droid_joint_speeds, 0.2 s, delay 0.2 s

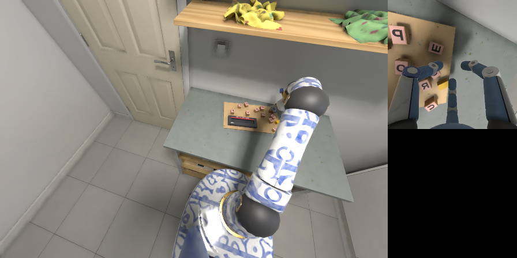R joints 8 53 -9 71 -4 37 91, 690 -195 61, 27 -23 -93, -22 -96 18, 40, tips 0 -29 147, 24 14 147, -24 14 147. Torso joints 533. Base. Camera 6 172 723, 51 16 -85, 30 -95 0

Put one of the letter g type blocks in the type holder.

[-0.16, -0.08, -0.07, 0.14, -0.01, 0.02, 0.14, 0.74, 0.000, -0.009, 0.004, 0.019, 0.014, 0.011, -0.019, 0.014, 0.011, 0.000, 0.000, 0.000, 0.00]
